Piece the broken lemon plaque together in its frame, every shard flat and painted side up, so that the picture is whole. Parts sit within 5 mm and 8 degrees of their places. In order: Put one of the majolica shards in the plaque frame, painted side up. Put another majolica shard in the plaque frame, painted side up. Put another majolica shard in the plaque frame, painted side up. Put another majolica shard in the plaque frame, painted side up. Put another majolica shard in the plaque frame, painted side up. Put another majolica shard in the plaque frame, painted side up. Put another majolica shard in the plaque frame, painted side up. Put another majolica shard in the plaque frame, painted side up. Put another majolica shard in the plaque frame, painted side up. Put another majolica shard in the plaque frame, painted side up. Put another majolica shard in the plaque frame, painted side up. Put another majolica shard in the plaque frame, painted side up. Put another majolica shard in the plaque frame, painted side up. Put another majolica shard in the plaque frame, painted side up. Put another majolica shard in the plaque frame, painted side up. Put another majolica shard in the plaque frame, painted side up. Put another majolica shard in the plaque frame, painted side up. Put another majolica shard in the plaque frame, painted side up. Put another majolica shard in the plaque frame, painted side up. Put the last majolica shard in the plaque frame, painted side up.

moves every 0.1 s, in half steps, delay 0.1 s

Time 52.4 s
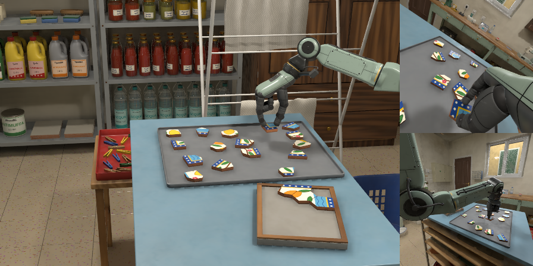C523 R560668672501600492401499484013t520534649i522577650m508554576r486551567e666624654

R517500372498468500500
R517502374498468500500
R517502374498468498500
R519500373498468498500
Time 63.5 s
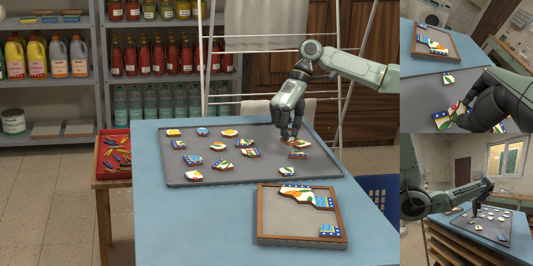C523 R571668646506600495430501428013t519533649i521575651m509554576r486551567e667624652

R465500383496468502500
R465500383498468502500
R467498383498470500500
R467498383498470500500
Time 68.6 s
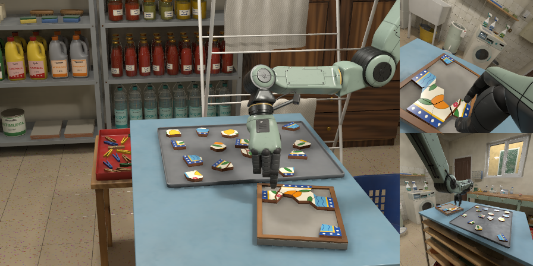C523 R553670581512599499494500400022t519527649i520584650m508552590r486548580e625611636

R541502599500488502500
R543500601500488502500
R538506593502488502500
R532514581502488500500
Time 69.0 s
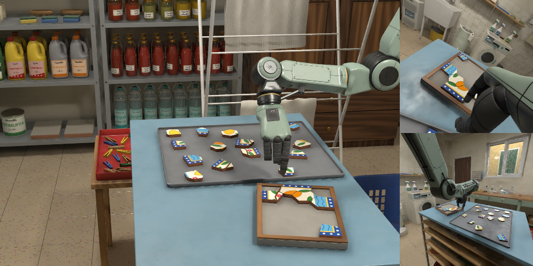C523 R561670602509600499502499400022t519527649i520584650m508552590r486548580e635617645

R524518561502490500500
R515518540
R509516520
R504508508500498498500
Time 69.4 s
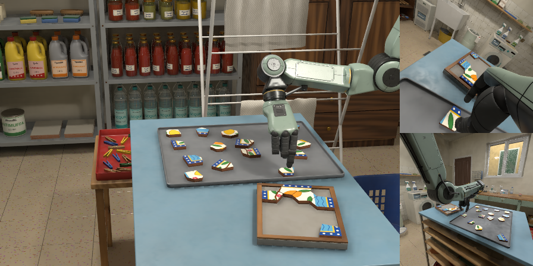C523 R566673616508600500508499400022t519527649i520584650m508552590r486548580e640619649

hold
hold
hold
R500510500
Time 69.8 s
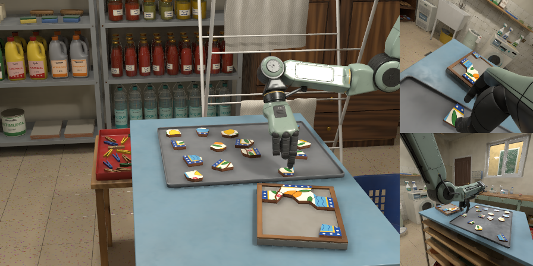C523 R567674617509600500509499400022t519527649i520584650m508552590r486548580e640619650

R502518500
R502522500
R500524500
R500520500
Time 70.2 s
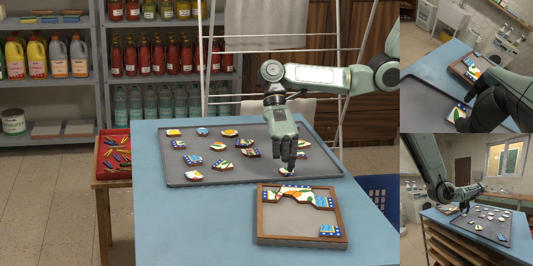C523 R567677617509600500509499400022t519527649i520584650m508552590r486548580e640619650

R500514500t500503500i500497500
Rt501506500i501493500
R500504500t500506500
R500506502502502500500t500505500i501493500
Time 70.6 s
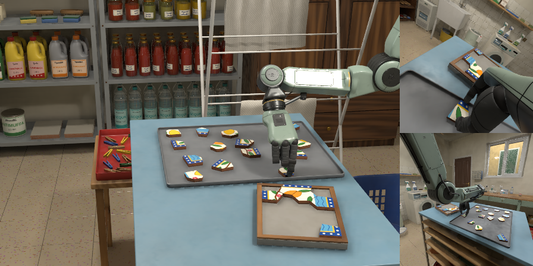C523 R567680617509600500509499400019t519530649i520582651m508552590r486548580e640619650

Rt500501500i501493500
R502504500500500500500t500499500i501493500
Rt500503499i500495498
Rt501511498i501490497m500500497r500501498
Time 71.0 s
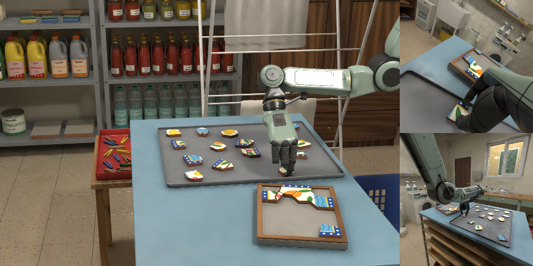C523 R567680617509600500509499400014t519531649i521576651m508552590r486548580e640619650

R500504502t501518495i502484494m500499496r500500496
Rt502521495i503481494m500500496
Rm500500496r500500497
R500502500m500500496r500500497
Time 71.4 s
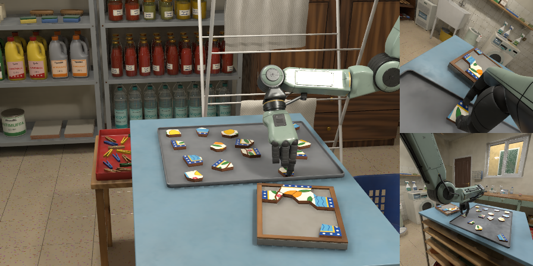C523 R567680617509600500509499400014t519531649i521576651m508552586r486548576e640619650

R500488500m500500496r500500497
R500472498m500500496r500501497
R500464488m500500496r500501497
R501464472
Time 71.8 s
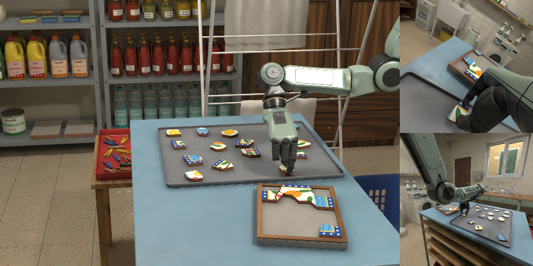C523 R567678617509600500509500400014t519531649i521576651m508552581r486549572e640619649

R503464446500502500500m500501497r500501497
R502468422500504500500
R503478398500506500500
R505488380500506500500m500501499r500502498
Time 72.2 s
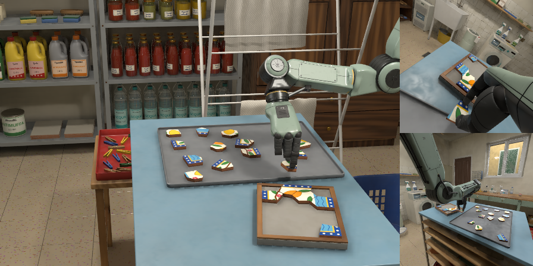C523 R568670605509600501507500400014t519531649i521576651m508553577r486550569e640619646

R505496372500504500500
R505500372498504500500
R505500372498506500500
R505500374498506500500
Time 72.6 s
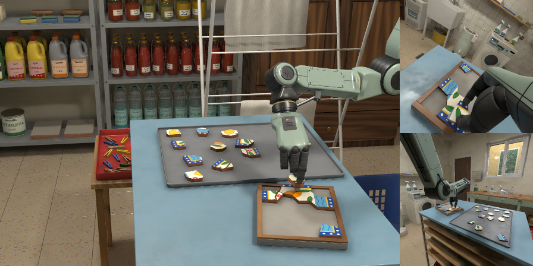C523 R569669578509600501504501400015t519531649i521576651m508554576r486552567e638617637

R503498374498506502500
R503500376498506502500
R503504390498506502500
R504508410
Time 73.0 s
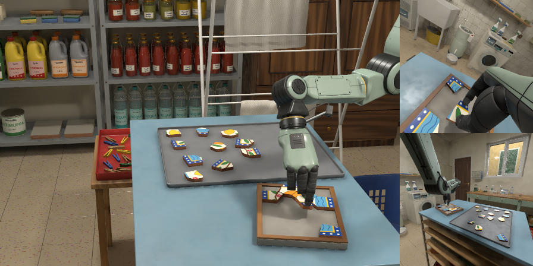C523 R570669550510600501499502400015t519531649i521576651m508554576r486552567e633612625

R502512438498504502500
R501514464
R500508484
hold
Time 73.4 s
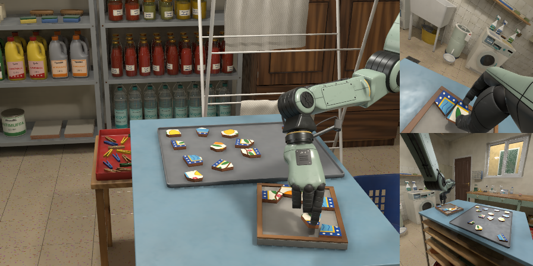C523 R571671535509600501497502400015t519531649i521576651m508554576r486552567e630608617

R498500502
hold
hold
hold
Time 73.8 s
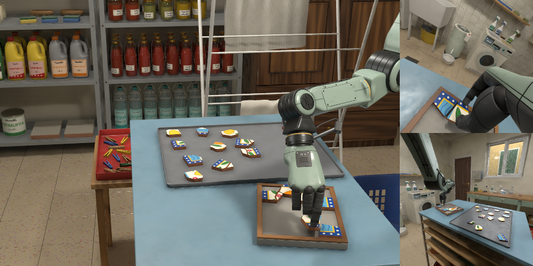C523 R571672535509600501497501400015t519531649i521576651m508554576r486552567e630608617

R498502498498502496500
R498506498498504492500
R498508500500502494500
R498510500
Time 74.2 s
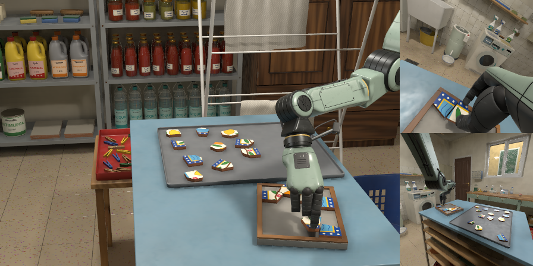C523 R571673535512599500495500400015t519531649i521576651m508554576r486552567e629607617

R500512500
R500512500
R502510500
R502508498
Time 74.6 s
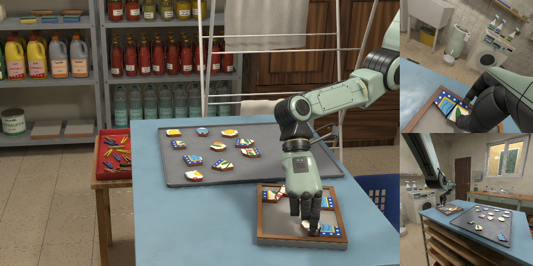C523 R570675534513599500495501400015t519531649i521576651m508554576r486552567e628607616

hold
R500502498
hold
hold
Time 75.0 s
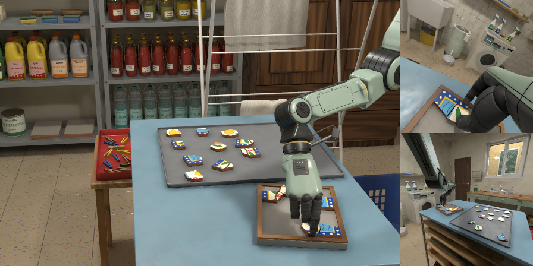C523 R571676534513599500495501400015t519531649i521576651m508554576r486552567e628607616

hold
Rt502518495i503483494m500500501r500499501
Rt501511497i501492497m500499505r500498505
Rt500503499i499502499m500497508r500497508
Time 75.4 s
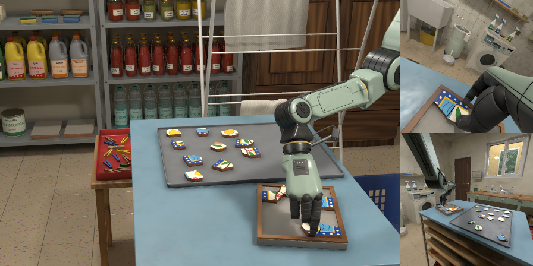C523 R571676534513599500495501400015t519531649i521576650m508554577r486551568e628607616

Rt500499500i499505500m500499506r500499506
Ri499504500m500500504r500499507
Rm500500503r500499506
R500494500m500500503
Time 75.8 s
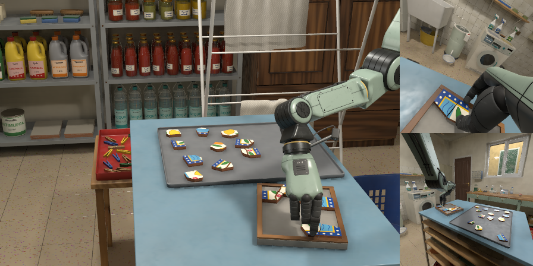C523 R571676534513599500495501400017t519531649i520582650m508552584r486549577e628607616

R500482500m500500503
R498472506500502500500t500499500m500500503
R494470518500508500500
R487478538500518498500m500501502
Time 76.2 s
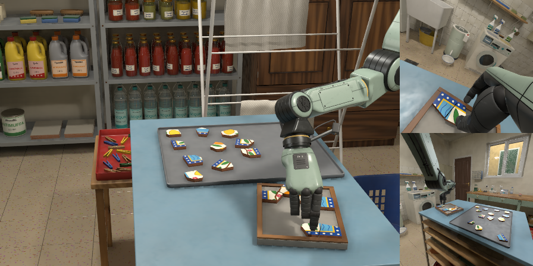C523 R570672535512599500494500400018t519530649i520582650m508552588r486548580e628607616

R476490563500528498500
R466498587500538500500
R459500605500546500500
R455500615500552500500
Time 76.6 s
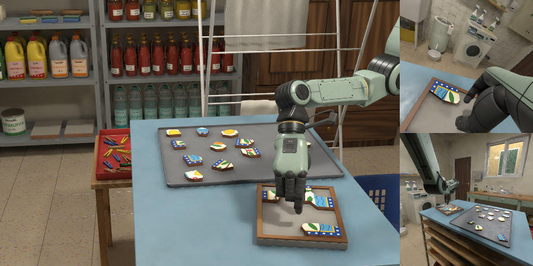C523 R564670550512599496470500405018t519530649i520582650m508552590r486548580e634613625

R453502619502554502500
R453502619502554502500
R453502619502552502500
R451502619504554502500
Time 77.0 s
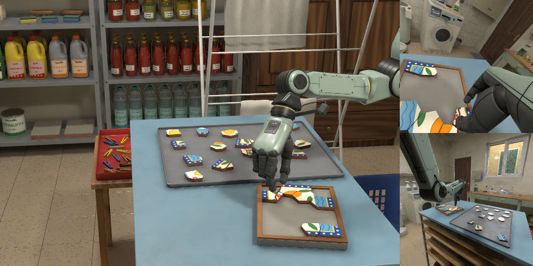C523 R553670576509599491434500425018t519530649i520582650m508552590r486548580e643619638

R451502619504554500500
R453500619504554502500
R453500617504554502500
R453500617504554502500
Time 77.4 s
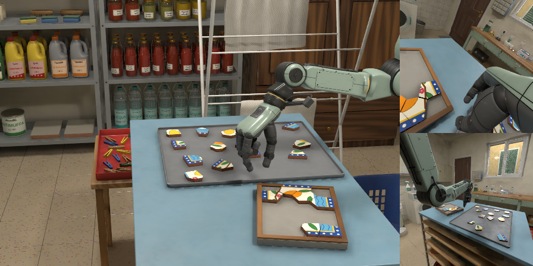C523 R543670602505599490410500457018t519530649i520582650m508552590r486548580e648621644

R451500617504554502500
R453502617504554500500
R451502617504554500500
R451500619504554502500
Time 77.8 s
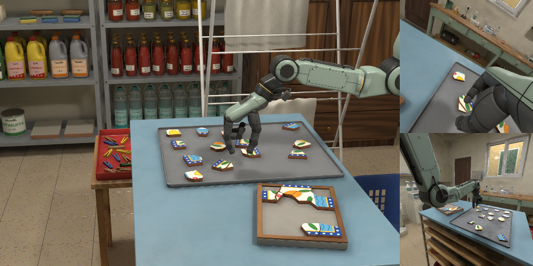C523 R532670628501599489400501497018t519530649i520582650m508552590r486548580e647621648

R451500617504552502500
R455504609504550500500
R460512593504544500500
R470516571504532502500
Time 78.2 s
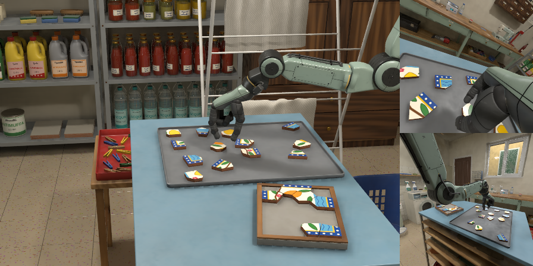C523 R522670653497600491406501535018t519530649i520582650m508552590r486548580e640619651

R481518546502522502500
R491514524502512500500
R496506508
hold
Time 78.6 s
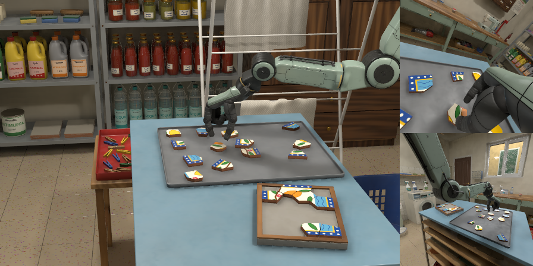C523 R518674662496600492412500548018t519530649i520582650m508552590r486548580e635617652

hold
R498510498
R498520498502500502500
R500524500
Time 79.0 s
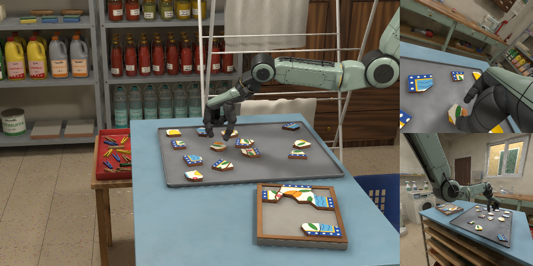C523 R518675661495600492412500548018t519530649i520582650m508552590r486548580e635617652

R500522500
R500518500
R500512500t500503500i500497500
R500508500t500506500i501494500
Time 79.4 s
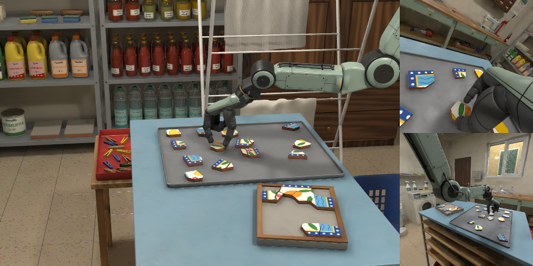C523 R517680662495600493412499548018t519530649i520582650m508552590r486548580e635617652

Ri501494500
R500502500t500505500i501494500
R500504500t500505500i500499500
Rt500505500
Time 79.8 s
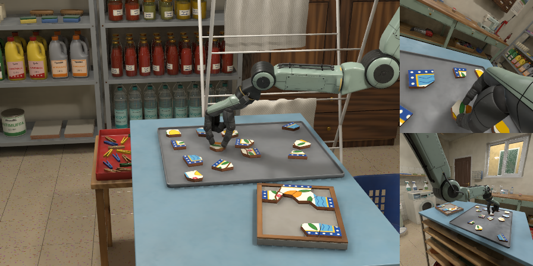C523 R517680662495600493412499548010t519535649i521577651m508552590r486548580e635617652

Rt501505498i501494498r500500499
Rt501511496i502486496m500500497r500500497
Rt502517494i503480494m500499496r500500496
Rt502519495i503479494r500500496
Rm500500496r500500496
R502502498m500500496r500500497
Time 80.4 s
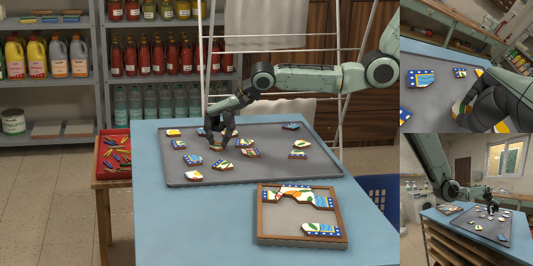C523 R517680662494600493412498548010t520535649i521577651m508552586r486548576e635617652

R502488500m500500496r500501497
R502472498t502519494m500500496r500501497
R506462490
R511464476m500500496r500501497
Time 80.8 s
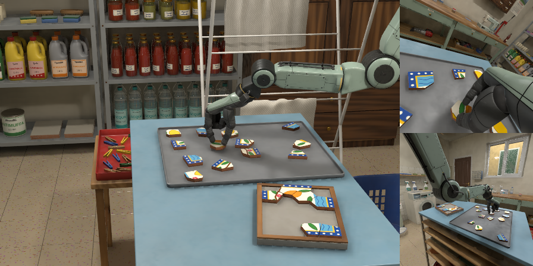C523 R518677661495600493412499548010t519535649i521576651m508552581r486549572e635617652

R521466453
R530468433500502498500
R540478413m500501498r500501498
R547490397500502500500
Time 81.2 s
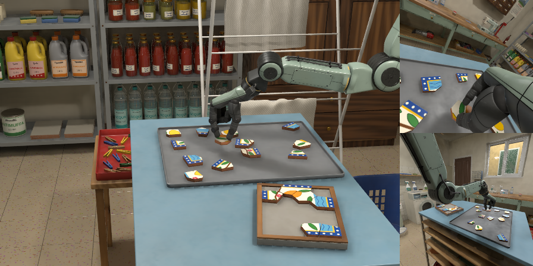C523 R522670652495600493413499548010t519535649i521576651m509552578r486550569e640619649

R549498391500502500500
R549500391500502498500
R549500391498502498500
R551502391498502498500
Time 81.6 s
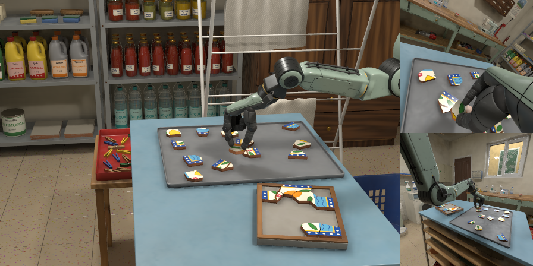C523 R533668629494600494413498550011t519535649i521576651m509553576r486551567e647621643

R549502391498502498500
R549500391498504498500
R551500391
R549500391500502498500
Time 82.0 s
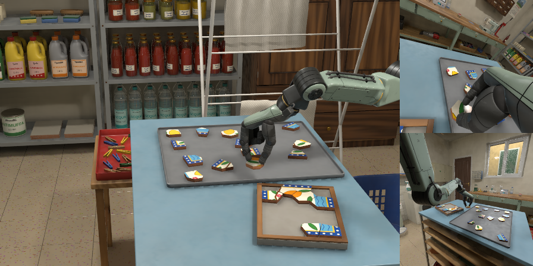C523 R544668605494600493415499552011t519535649i521576651m509553576r486551567e651621638

R549500391500502498500
R547502393498502498500
R544506405
R536508423500502498500
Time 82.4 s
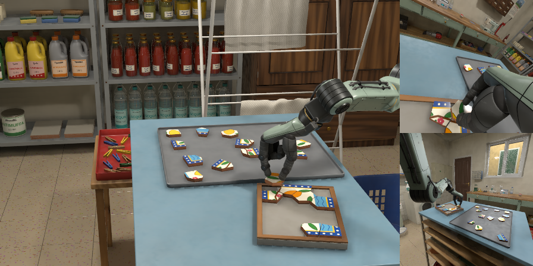C523 R555669581494600493416499554011t519535649i521576651m509553576r486551567e651620630

R525512447
R513514468
R506510486
R502502496
